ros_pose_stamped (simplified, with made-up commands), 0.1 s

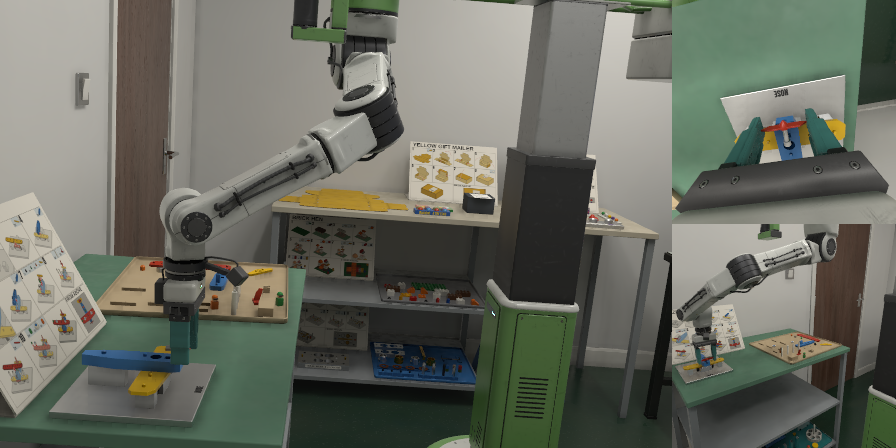R 593 433 82, -2 0 -100, 0 100 0, 59. Base. Camera 383 1546 528, -2 -98 -20, -100 0 7
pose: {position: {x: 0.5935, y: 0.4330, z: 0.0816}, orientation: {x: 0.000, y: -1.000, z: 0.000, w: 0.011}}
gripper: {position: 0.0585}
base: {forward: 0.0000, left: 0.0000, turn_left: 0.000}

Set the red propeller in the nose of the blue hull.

pose: {position: {x: 0.5936, y: 0.4329, z: 0.0782}, orientation: {x: 0.000, y: -0.998, z: 0.000, w: 0.070}}
gripper: {position: 0.0486}
base: {forward: 0.0002, left: 0.0002, turn_left: 0.000}
